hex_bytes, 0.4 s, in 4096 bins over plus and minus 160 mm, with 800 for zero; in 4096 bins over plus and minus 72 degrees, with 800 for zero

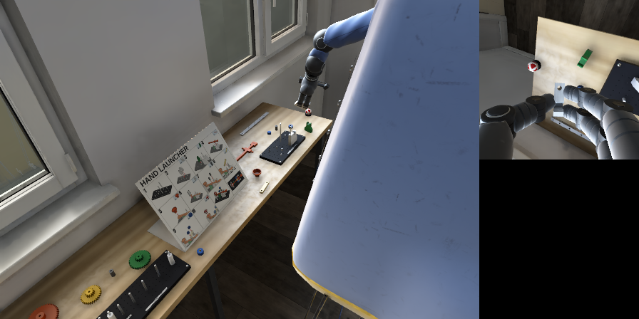R 258 772 1407, -5 89 44, -42 38 -82, 8, tips 0 -16 176, 15 14 178, -15 14 178. Base. Camera 1701, -5 62 78, 100 8 0

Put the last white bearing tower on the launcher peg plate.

6FF9A973D7DC7F8B0FFFF800800800800800800800800800800800800
